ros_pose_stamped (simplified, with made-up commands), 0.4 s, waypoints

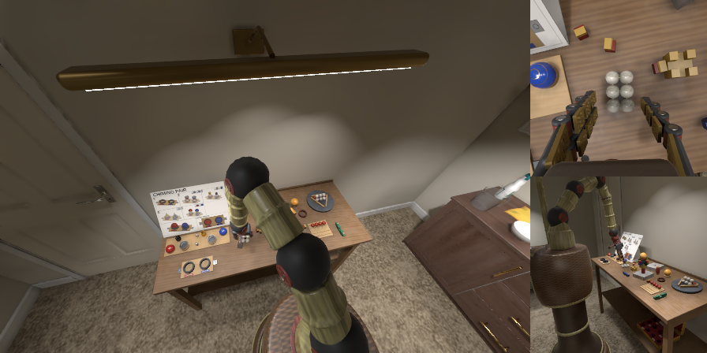R 562 176 73, 26 -5 -96, -20 -98 -1, 66. Camera 57 175 1058, 68 -17 -71, -24 -97 0
pose: {position: {x: 0.5617, y: 0.1756, z: 0.0728}, orientation: {x: 0.986, y: -0.100, z: 0.135, w: 0.010}}
gripper: {position: 0.0664}

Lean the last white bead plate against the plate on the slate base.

pose: {position: {x: 0.5638, y: 0.1727, z: 0.0342}, orientation: {x: 0.986, y: -0.105, z: 0.133, w: 0.013}}
